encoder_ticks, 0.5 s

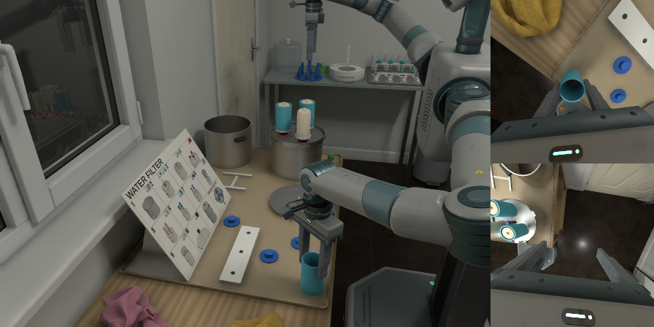R joints 130 65 -108 98 -71 106 -148, 525 -469 405, 0 0 -100, 0 -100 0, 128. L joints 83 84 -98 128 -100 78 -87, 403 453 88, 0 0 -100, 75 -67 0, 58. Torso joints 700. Base. Camera 362 1202 790, 24 -84 -48, -97 -25 -3
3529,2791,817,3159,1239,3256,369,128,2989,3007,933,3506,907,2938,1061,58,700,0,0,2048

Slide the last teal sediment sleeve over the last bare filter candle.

3528,2791,816,3160,1238,3254,369,128,3105,2886,950,3574,1000,3033,1238,48,701,0,0,2048
